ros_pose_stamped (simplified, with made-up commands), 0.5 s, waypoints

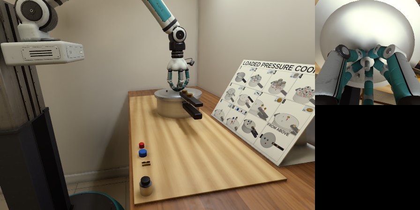R 630 47 136, 0 0 -100, -52 -85 0, 21, tips 0 -20 146, 18 -8 145, 11 15 146, -8 16 146, -19 -3 146. Base. Camera 375 -828 328, 16 94 -30, 98 -18 -4
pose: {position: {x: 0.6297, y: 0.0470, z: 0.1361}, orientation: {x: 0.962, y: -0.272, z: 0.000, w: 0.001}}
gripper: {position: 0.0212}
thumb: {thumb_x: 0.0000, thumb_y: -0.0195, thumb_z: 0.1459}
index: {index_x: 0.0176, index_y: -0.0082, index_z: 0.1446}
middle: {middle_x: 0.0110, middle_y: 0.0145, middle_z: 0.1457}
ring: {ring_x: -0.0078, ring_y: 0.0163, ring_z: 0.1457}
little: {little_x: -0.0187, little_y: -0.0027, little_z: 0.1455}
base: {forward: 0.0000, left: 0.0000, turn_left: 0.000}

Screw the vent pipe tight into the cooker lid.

pose: {position: {x: 0.6301, y: 0.0473, z: 0.1367}, orientation: {x: 0.961, y: -0.276, z: 0.000, w: 0.001}}
gripper: {position: 0.0296}
thumb: {thumb_x: 0.0000, thumb_y: -0.0241, thumb_z: 0.1460}
index: {index_x: 0.0212, index_y: -0.0096, index_z: 0.1447}
middle: {middle_x: 0.0153, middle_y: 0.0171, middle_z: 0.1449}
ring: {ring_x: -0.0100, ring_y: 0.0192, ring_z: 0.1459}
little: {little_x: -0.0227, little_y: -0.0048, little_z: 0.1448}
